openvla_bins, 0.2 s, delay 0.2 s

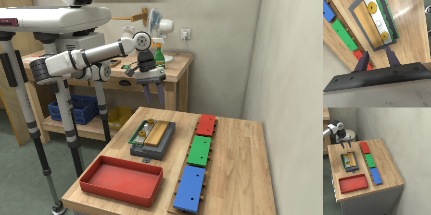R -22 -28 875, 22 93 29, -81 1 58, 48. Base. Camera 522, -2 -89 -46

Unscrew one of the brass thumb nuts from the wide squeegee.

116 150 107 145 171 161 99 128 128 128
